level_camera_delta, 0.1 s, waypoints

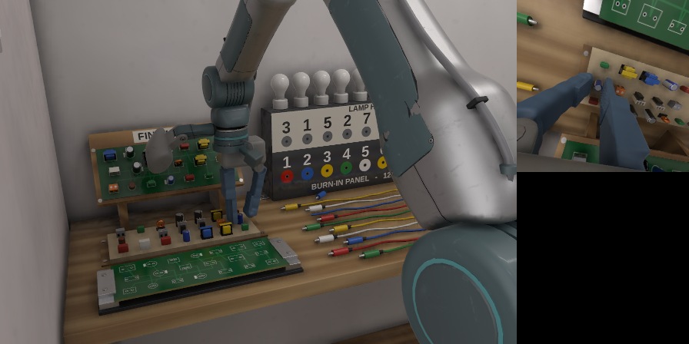R -56 367 842, 1 100 0, -95 1 -33, 18. Base. Camera 398, -1 32 95, 100 3 0

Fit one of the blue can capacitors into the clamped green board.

R501506500501499501500 B500500500
